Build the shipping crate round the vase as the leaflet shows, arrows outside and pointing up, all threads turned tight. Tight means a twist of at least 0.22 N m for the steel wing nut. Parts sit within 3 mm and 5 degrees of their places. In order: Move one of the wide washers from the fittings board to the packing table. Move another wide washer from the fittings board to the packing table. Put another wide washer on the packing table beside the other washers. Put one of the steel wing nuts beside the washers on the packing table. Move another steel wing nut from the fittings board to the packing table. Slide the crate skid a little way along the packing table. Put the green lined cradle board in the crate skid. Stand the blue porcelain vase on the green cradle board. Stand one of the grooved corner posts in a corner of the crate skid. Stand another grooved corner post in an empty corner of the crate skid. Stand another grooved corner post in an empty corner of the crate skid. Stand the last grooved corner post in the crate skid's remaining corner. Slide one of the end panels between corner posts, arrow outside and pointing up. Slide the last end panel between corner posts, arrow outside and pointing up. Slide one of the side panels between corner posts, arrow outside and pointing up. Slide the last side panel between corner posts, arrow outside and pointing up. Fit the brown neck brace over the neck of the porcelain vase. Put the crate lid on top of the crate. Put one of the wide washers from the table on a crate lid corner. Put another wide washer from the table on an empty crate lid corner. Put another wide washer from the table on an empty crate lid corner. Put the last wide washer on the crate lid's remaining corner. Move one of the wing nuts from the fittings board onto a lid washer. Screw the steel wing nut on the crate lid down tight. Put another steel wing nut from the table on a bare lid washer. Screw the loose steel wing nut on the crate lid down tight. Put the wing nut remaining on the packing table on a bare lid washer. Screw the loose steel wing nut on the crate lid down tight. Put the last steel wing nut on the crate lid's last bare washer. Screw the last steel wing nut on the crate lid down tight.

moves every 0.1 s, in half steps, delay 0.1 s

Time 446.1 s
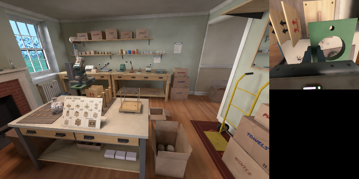C521 R333607561500600500484500401015e303533643

R544500508
R518498503
R504498501500500500500
hold
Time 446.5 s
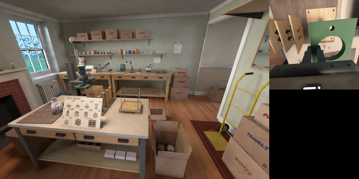C521 R341608563500600500483500401015e307537644

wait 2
B504500500
B511500500
B521500500
B529500500
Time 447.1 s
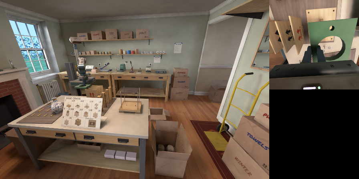C521 R343607562500600500483500401015e312537643

B537500500
B544500500
B551500500
R503500500 B556500500
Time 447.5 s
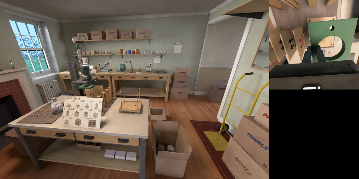C521 R357607560500600500483500401015e324537641

B561500500
B566500500
B570500499
B572500499
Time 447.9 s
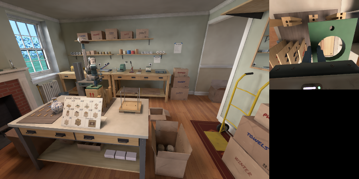C521 R386607556500600500483500401015e356537636

B573500500
B573500500
B572500500
B571500499
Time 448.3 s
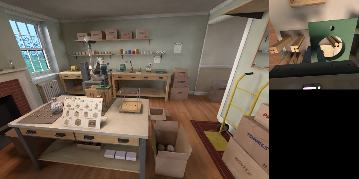C521 R416608551500600500483500401015e387537632

B568500500
B564500500
B559500500
B554500499
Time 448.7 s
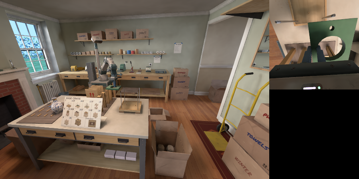C521 R444608547500600500483500401015e414537628

B548500499
B541500500
B533500500
B525500500
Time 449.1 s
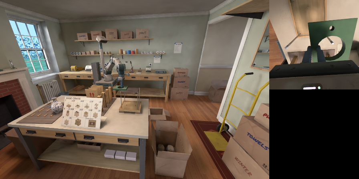C521 R462608544500600500483500401015e428537626

B517500500
B508500500
hold
hold
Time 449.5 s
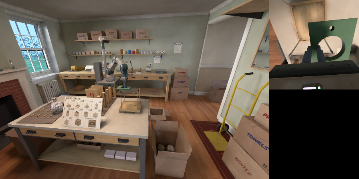C521 R469608543500600500483500401015e436537624

R504498511 B500500500
R512500524
R522498544
R527500561500498500500
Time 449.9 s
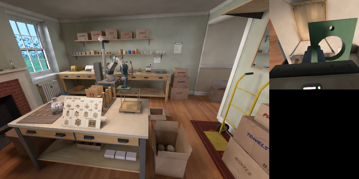C521 R471608547500600500483500401015e437533628

R528516562
R524536554
R516566532
R507586513
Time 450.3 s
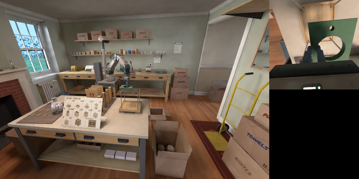C521 R476613558500600500484500401015e440528634

R500602503
R500604500
R500606500499498502500
R501604498
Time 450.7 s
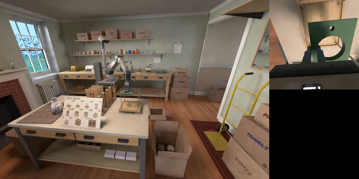C521 R477632559500600501484501401015e442534631

R500596500
R500578500
R500552500
R502528501
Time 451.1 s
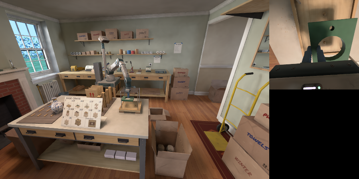C521 R477653559499600501484500401015e446546626

R500510500
hold
hold
hold
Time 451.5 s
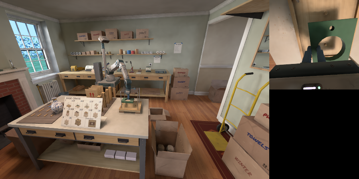C521 R477656559499600500484500401015e446547625

R510506500
R521514499
R536528495
R546536492
R538540494
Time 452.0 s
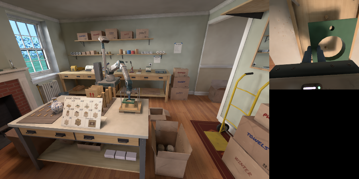C521 R481659559499600501484500401015e448551624

R520536497
R506524499
R501512498
hold
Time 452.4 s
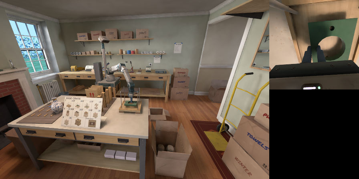C521 R486666558499600501484500401015e451559623

hold
hold
R500500500
R500502500
R500506500
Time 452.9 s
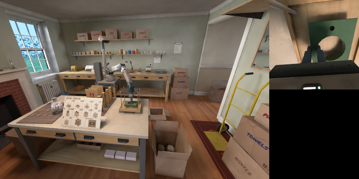C521 R486667558499600500484500401015e451560623

R500510500
R500510500
R500508500
hold
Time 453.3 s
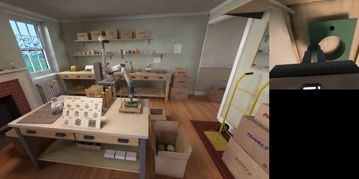C521 R486669558499600500484500401015e451561622

hold
hold
hold
R500502500
R500504500
